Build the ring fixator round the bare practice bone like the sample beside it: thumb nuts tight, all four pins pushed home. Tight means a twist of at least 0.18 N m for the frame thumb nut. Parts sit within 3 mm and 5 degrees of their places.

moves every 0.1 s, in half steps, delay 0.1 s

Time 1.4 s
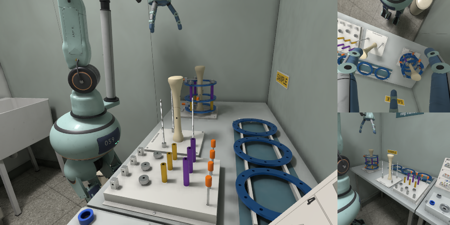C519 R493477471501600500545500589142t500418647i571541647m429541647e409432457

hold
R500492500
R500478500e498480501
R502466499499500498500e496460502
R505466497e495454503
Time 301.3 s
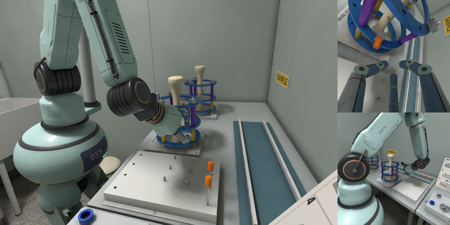C519 R504562385550563559586468461030t500477647i520512647m480512647e441447375

B478469500
B477466500
B476464500
B476465500
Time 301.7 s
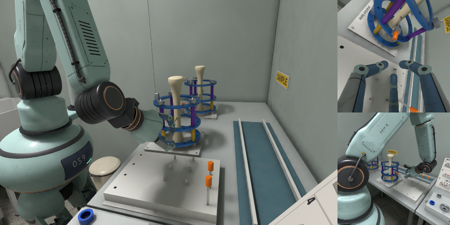C519 R491562374550563559586468461030t500477647i520512647m480512647e427447365

B477467500
B478469500
B481473500
B484477500
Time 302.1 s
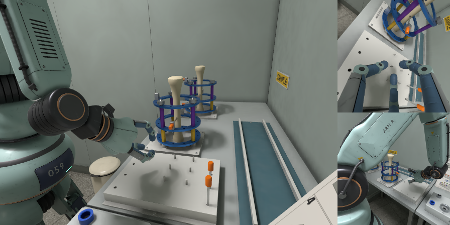C519 R477562363550563559586468461030t500477647i520512647m480512647e414447354

B488482500
B492488500
B496494500
hold
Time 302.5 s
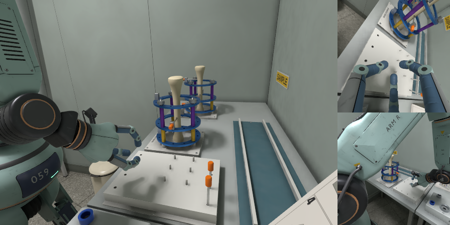C519 R470562358550563559586468461030t500477647i520512647m480512647e409447350

hold
hold
hold
hold
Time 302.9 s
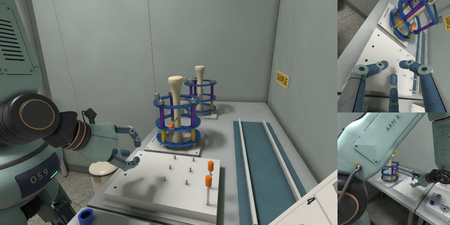C519 R471562358550563559586468461030t500477647i520512647m480512647e409447350

hold
hold
R512498497495498503500
R525496493488498508500
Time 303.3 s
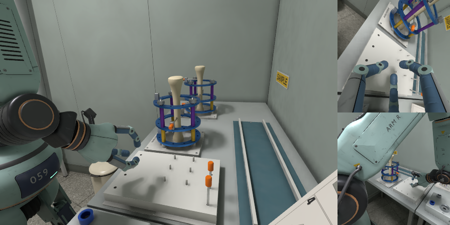C519 R471562358550564558587468462030t500477647i520512647m480512647e409447351

R549492488477496513500
R569490483469492519500
R585490480464490522500
R594490475458490524500
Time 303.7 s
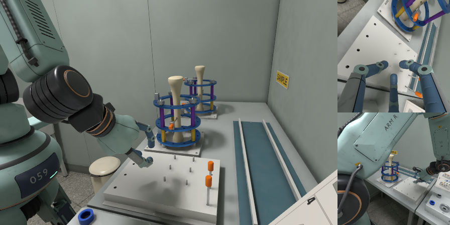C519 R482561354539578548591472471030t500477647i520512647m480512647e411446356

R598494478457490527500
R599496480459490526500
R596498483461490525500
R590500489464490526500
